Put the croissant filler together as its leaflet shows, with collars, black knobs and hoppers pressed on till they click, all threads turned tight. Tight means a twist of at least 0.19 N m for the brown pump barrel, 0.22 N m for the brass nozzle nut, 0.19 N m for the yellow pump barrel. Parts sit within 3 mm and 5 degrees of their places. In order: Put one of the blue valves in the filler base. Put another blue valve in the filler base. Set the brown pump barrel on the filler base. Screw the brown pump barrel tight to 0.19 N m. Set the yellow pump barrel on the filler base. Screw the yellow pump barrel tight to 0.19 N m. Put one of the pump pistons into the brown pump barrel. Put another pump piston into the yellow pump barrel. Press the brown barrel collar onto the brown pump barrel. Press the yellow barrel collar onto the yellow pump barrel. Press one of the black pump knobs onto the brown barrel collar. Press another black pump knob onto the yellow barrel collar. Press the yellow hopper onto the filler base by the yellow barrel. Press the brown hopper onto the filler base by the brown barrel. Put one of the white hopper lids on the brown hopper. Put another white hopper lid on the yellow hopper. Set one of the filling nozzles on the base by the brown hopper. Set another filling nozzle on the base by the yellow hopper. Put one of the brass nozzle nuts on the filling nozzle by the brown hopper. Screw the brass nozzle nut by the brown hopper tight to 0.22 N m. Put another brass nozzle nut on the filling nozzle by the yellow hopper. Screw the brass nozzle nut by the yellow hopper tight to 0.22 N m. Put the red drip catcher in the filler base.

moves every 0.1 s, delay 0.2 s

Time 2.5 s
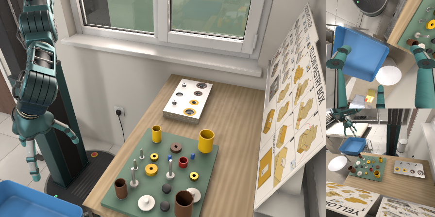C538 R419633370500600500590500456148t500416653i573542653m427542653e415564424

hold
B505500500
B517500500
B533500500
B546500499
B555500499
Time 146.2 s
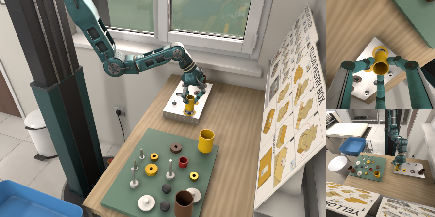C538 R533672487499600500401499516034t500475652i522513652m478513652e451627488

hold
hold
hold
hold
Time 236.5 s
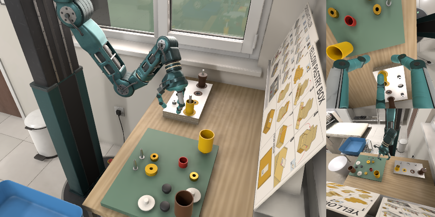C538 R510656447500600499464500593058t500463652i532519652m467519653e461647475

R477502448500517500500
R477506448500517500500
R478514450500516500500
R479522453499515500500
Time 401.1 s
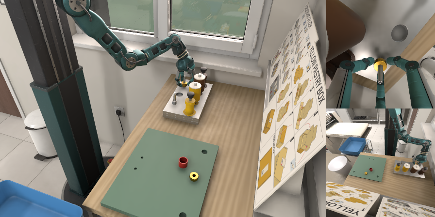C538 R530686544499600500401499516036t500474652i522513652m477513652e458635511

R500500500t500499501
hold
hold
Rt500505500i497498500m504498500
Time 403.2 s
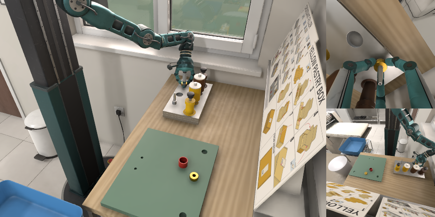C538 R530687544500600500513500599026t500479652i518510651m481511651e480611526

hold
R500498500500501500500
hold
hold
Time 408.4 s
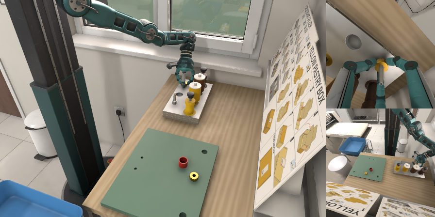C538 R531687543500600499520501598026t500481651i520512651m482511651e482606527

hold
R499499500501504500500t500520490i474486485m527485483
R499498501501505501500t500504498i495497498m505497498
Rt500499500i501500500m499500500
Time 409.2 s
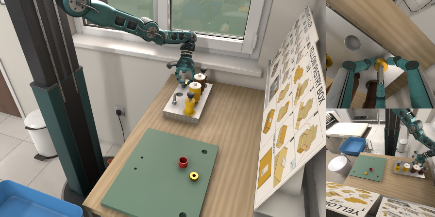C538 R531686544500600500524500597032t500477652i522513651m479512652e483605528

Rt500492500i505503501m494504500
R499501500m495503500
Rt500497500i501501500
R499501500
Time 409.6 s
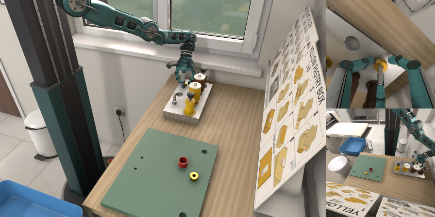C538 R530687544500600500524500597044t500470652i526515652m474515652e483605528

hold
hold
R501501500500488500500
R501500500500476500500
R499500500500470500500
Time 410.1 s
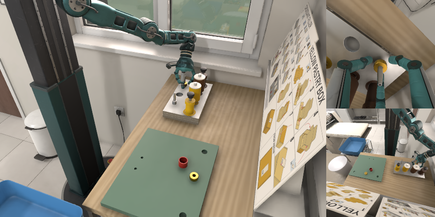C538 R531687544500600500519500598045t500469652i526515652m473516652e482607527

R499496500500472500500
R500488499500479500500
R500477500500486500500
R500466500500486499500
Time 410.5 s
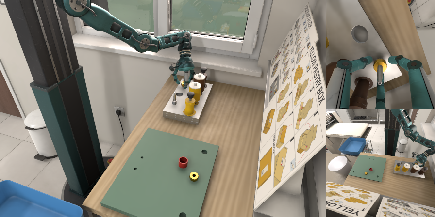C538 R530686544499600500484500599045t500469652i526515652m473516652e475617525

R500459498500483500500
R500455491500481500500
R500457480500482500500
R500466464500486500500
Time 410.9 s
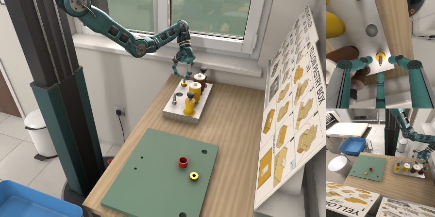C538 R530669543500600500459500591045t500469652i526515652m473516652e470623522

R501476452500490500500
R501486445500494500500
R501492444
R500497444
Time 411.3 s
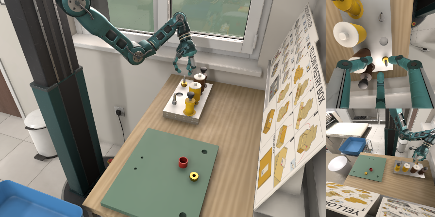C538 R530658525500600500445500583045t500469652i526515652m473516652e468629512

R500499445
R500500444
R501500444
R501500443
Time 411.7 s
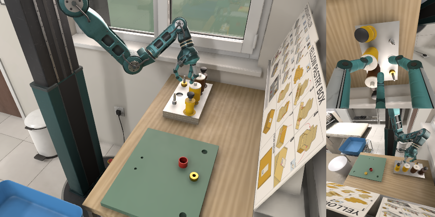C538 R530657502500600501445500583045t500469652i526515652m473516652e466633500

R500501443
R500500444
R500500444
R500500444
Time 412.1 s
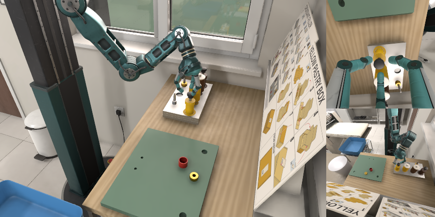C538 R530657481500600501445500583045t500469652i526515652m473516652e465635492

R500500444
R501500444
R501500443
R500500444
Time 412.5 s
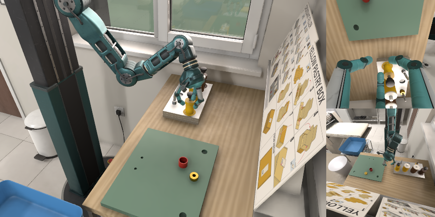C538 R530657457500600500445500583045t500469652i526515652m473516652e465635482

R500499444
R500500444
R501501444
R501504445
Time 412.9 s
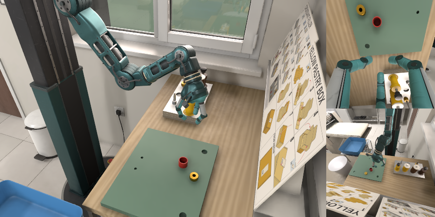C538 R530657434500600501445499583045t500469652i526515652m473516652e467632471

R500509446
R500517448
R500527454
R500538462
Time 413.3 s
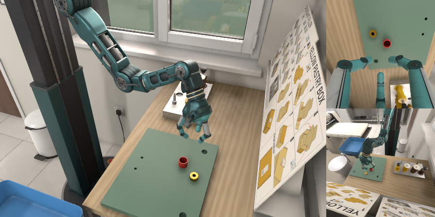C538 R530661408500600501445499583045t500469652i526515652m473516652e468626456

R500546472
R501548483
R501545493
R500535498499500500500
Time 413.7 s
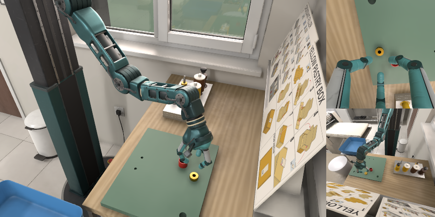C538 R530676396500600501445499583045t500469652i526515652m473516652e468623451

R500522500
R500510501
hold
hold
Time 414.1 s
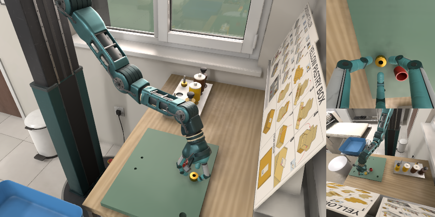C538 R530689394499600500445499583045t500469652i526515652m473516652e469622450

hold
R501503501
R501506501t500506498i492495497m509495497
R500508500t500501500i500500501m501500500
R499509500t500507498i490494497m510494497
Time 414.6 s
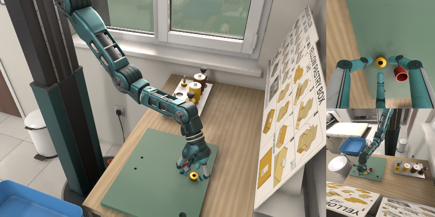C538 R530690395500600500445500583045t500469652i526515652m473516652e469622450

R500508500t500497502i504502502m496502502
R500506500
hold
R500501500
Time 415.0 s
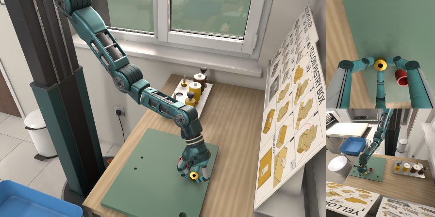C538 R530693395500600500445500583035t500472652i522513651m478513651e470621449

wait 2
Rt500504500i497498500m503498500
Rt500506500i495497500m505497500
Rt500506500
Rt500506500i495497500m505497500
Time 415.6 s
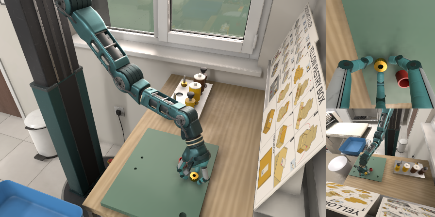C538 R530694395500600500445500583041t500471653i525514653m475515653e470621449

Rt500506500i495497500m505497500
Rt500504500i495497500m505497500
Rt500504498i495497498m505497498
Rt500510495i488493493m512493493
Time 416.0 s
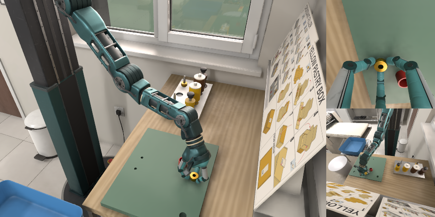C538 R530693395500600500445500583030t500477654i521512653m479512653e470621449

Rt500516492i481489489m519489489
Rt500516492i480489489m520489489
hold
Rt500515493
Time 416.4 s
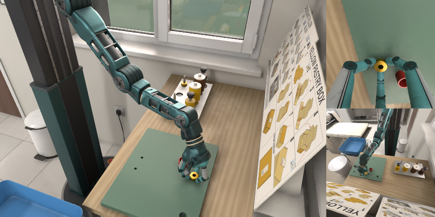C538 R530694395500600500445500583028t500478653i519511652m481511652e470621449

hold
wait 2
R500497500
R500490500e500492500
R500482500e500483500
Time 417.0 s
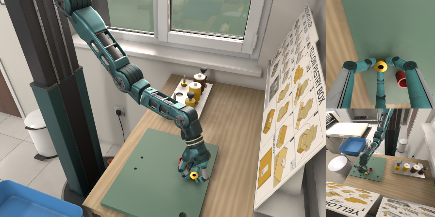C538 R530694395500600500445500583027t500479652i519511652m481511652e470621449

R500476500e499479501
R500475500e499480501
R500477500e499481501
R500480500e499481501
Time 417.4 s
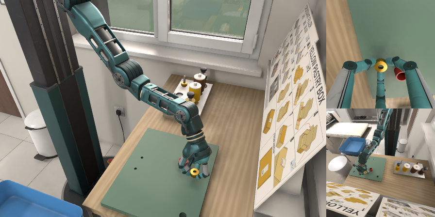C538 R530687395500600500445500583027t500479652i519511652m481511652e469616449

R500486500e500480500
Re501485499
hold
hold
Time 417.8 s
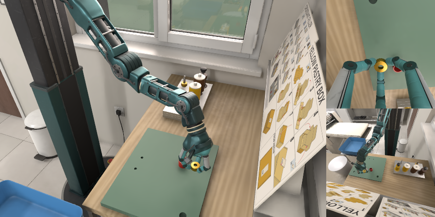C538 R530679395500600500445500583027t500479652i519511652m481511652e469608449

R500499500
hold
R498498503
R494494510500498500500
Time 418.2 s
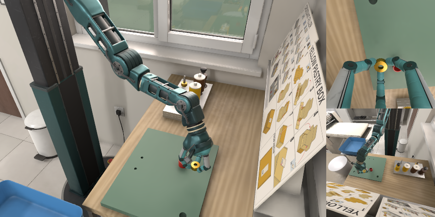C538 R530678395500600500445500583027t500479652i519511652m481511652e470606449

R488490521500496499500
R481489534500494500500
R476491543500492500500
R475493547500491500500
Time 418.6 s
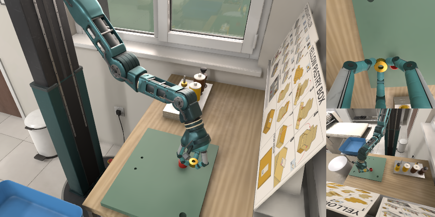C538 R527676400500600500442500581027t500479652i519511652m481511652e462616457

R474494548500490500500
R474495549500490501500
R474496549501490501500
R476497549501490501500
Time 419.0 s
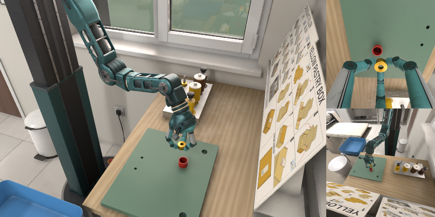C538 R516673420501600499432501573027t500479652i519511652m481511652e447627471

R478497550501490500500
R480496552501489500500
R483495553501488500500
R487495553500487501500
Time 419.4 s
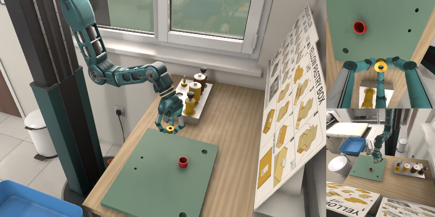C538 R508671438500600499423501564027t500479652i519511652m481511652e437631479

R492495553500486501500
R498495554501485500500
R504495554501485500500
R511495553501484500500
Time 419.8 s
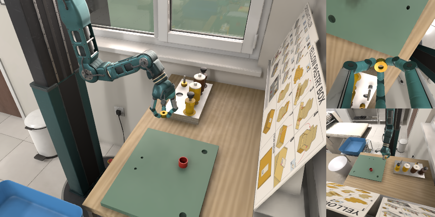C538 R502669463500600499411501546027t500479652i519511652m481511652e424632487

R517494552501483500500
R521495551501483501500
R523496550501483500500
R522499546501483500500
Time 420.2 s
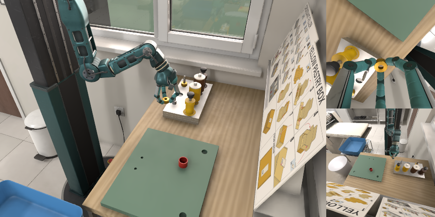C538 R507667485500600499403501524027t500479652i519511652m481511652e429632488

R518503539501485500500
R511508524501489500500
R504510511501493500500
R501506502
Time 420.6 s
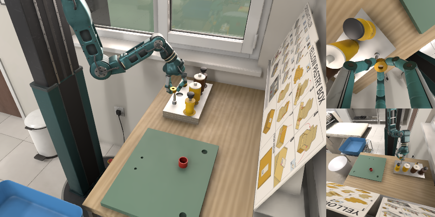C538 R515667503500600499400500501027t500479652i519511652m481511652e437631491

hold
hold
hold
R500502499
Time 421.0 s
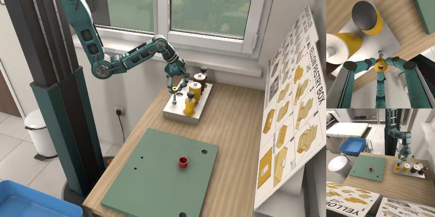C538 R516670504500600500400500497027t500479652i519511652m481511652e436631491

R501504498
R500507498
R500509499
R500513500
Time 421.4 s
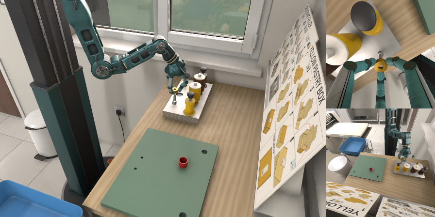C538 R516670504500600500400500497027t500479652i519511652m481511652e436631490

R500515500
R500517501
R500517500
R499515500
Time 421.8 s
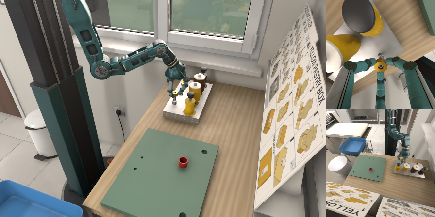C538 R516676504500600500400500497027t500479652i519511652m481511652e435631490

R499512500
R500508500
R501504500500500499500
R500502500
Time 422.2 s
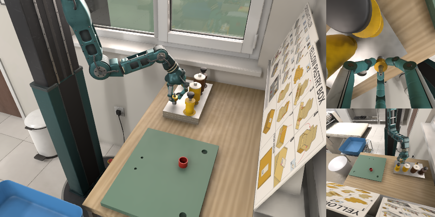C538 R516682504500600500400500497027t500479652i519511652m481511652e434632490

hold
hold
Rt500514494i480490489m520490489
hold
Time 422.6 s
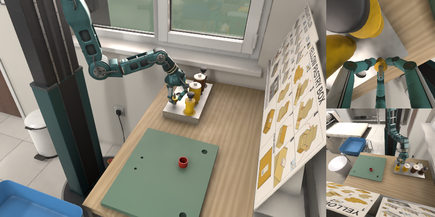C538 R516683504500600500400500497027t500479652i519511652m481511652e434632490

R500500500
R500501500
R499502500
R498502500
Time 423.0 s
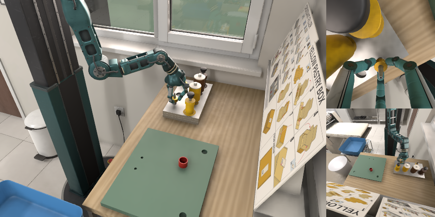C538 R516683504500600500400500497027t500478652i519511652m481511652e433632490

R499502500
R500501499
R501501499i480490490m520490490
R502501500i480490490m520490490
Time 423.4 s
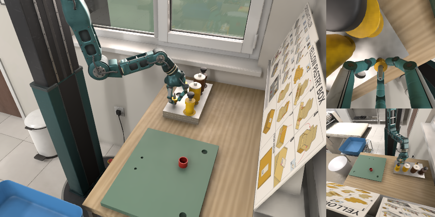C538 R515684504501600500400501497027t500478652i519511652m481511652e433632490

R501501501i480490490m520490490
R501501502i480490489m520490490
R500501502i480490489m519490490
R499501501i480490489m520490490
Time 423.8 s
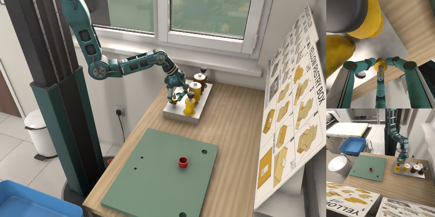C538 R516684504500600500400500497027t500478652i519511652m481511652e433632490

Ri480490490m520490490
R499499499i480490490m519490490
R499500499i480490490m519490490
R500501500i481490489m520490489
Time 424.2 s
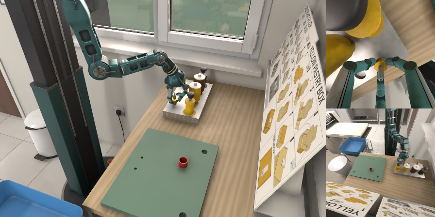C538 R516685504500600500400500497027t500478652i519511652m481511652e433632490

Ri481490490m520490490
Ri481490490m520490490
Ri481490490m519490490
Ri481490490m519490490
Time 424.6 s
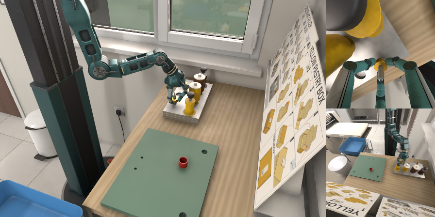C538 R516685504501600500400501497027t500478652i519511652m481511652e433632490

R500500500500503501500t500517492i477488487m523488487
R500501500500520501500t500525487i468483478m532483478
R500501500500538500500t500526486i467482477m533482477
R499501500500547500500i467482477m533482477
R499500500500549500500i468482477m533482477
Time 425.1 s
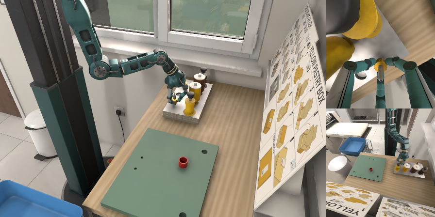C538 R516685504500600500400500508027t500479652i519511652m481511652e434631490

R500500500500550500500
R500500500500550500500
R500500500500550500500
R500500500500550501500
